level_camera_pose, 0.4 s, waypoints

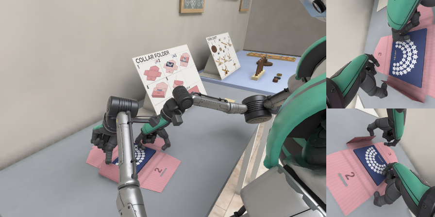R -31 454 567, 5 100 0, -100 5 5, 37, tips 15 11 114, 15 83 114, 6 44 74, -10 40 66, -21 39 60. L -177 423 486, -28 92 -26, 36 -15 -92, 37, tips 15 -11 113, 15 -83 115, 6 -44 74, -10 -40 66, -21 -39 60. Base. Camera 1289, 0 46 89, 100 -1 0
R492614392505600500400505505037t500500500i500500500m500500500r500500500l500500500 L456606371472592474536485408037t500500500i500500500m500500500r500500500l500500500 B500500500

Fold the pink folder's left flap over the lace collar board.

R492615392506600500400506506039i501502501m500500501r500501500 L456606372472592474536485408037t500501500m500500499l501501500
